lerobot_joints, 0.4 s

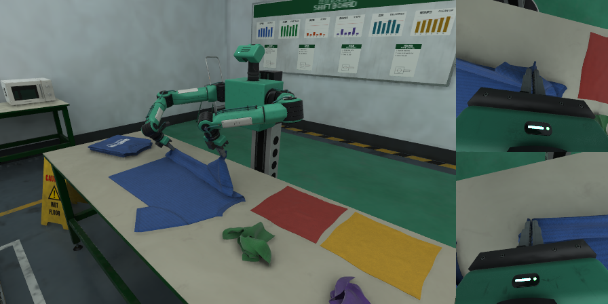R joints 85 37 -102 81 117 -105 44, 532 -240 874, -67 -1 -74, -1 100 -1, 4. L joints 98 39 -104 89 118 -101 50, 549 225 972, -48 0 -88, -1 100 0, 4. Torso joints 606. Base. Camera 1382 1064 1459, -67 -64 -37, -70 72 0
{"right_j1.pos": 84.5, "right_j2.pos": 36.8, "right_j3.pos": -101.8, "right_j4.pos": 80.8, "right_j5.pos": 116.5, "right_j6.pos": -105.4, "right_j7.pos": 44.1, "right_grip.pos": 3, "left_j1.pos": 98.4, "left_j2.pos": 39.2, "left_j3.pos": -103.9, "left_j4.pos": 89.3, "left_j5.pos": 118.3, "left_j6.pos": -100.6, "left_j7.pos": 49.9, "left_grip.pos": 3, "t1.pos": 606.4, "forward.pos": 0.0, "left.pos": 0.0, "turn_left.pos": 0.0}

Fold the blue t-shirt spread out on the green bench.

{"right_j1.pos": 83.5, "right_j2.pos": 33.5, "right_j3.pos": -101.8, "right_j4.pos": 73.5, "right_j5.pos": 116.6, "right_j6.pos": -107.5, "right_j7.pos": 40.3, "right_grip.pos": 1, "left_j1.pos": 93.6, "left_j2.pos": 32.8, "left_j3.pos": -106.0, "left_j4.pos": 75.7, "left_j5.pos": 117.9, "left_j6.pos": -101.5, "left_j7.pos": 42.2, "left_grip.pos": 1, "t1.pos": 607.2, "forward.pos": 0.0, "left.pos": -0.1, "turn_left.pos": 0.0}
